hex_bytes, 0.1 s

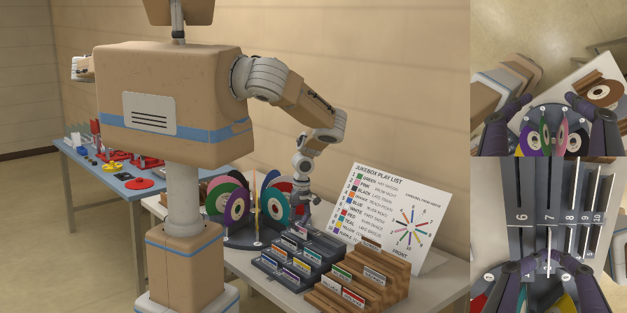R 216 755 1509, -3 100 -3, -81 -4 -59, 0, tips 0 -7 146, 0 7 146. L -363 569 1788, 0 100 -6, -3 6 100, 52, tips 0 34 146, 0 -34 146. Base. Camera 880, 0 31 95, 100 1 0

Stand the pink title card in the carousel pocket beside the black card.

7FA7ED819800800800FFE800800800800800800800800800800800800959800800800800800800800800800
